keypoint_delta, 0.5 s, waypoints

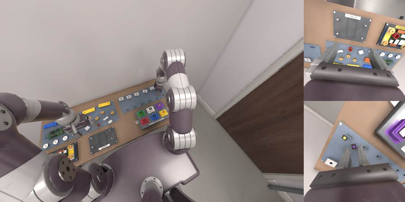R 65 706 544, -1 100 0, -31 0 -95, 24. L -366 579 187, 0 100 0, -90 0 -43, 94. Base. Camera 743, 0 84 55, 100 0 0

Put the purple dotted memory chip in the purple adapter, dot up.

R500521499500500503500501503 L500500500 B500500500
